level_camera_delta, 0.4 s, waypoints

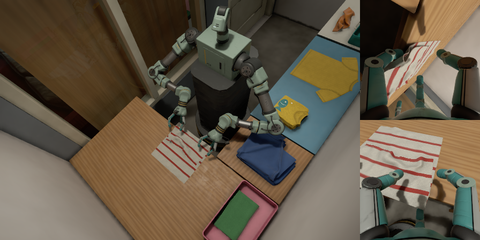R -247 1375 659, -34 56 -76, -67 42 61, 79, tips 0 -47 146, 42 24 147, -41 24 146. L -53 1377 484, -61 56 -56, 39 -41 -83, 79, tips 0 47 147, 41 -24 147, -41 -24 147. Base. Camera 2204, -14 88 45, 99 16 0

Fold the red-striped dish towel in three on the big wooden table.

R503504504501500500486t500508500i494497500m505497500 L502503503501500499485t500492500i494504500m507505500 B500500500
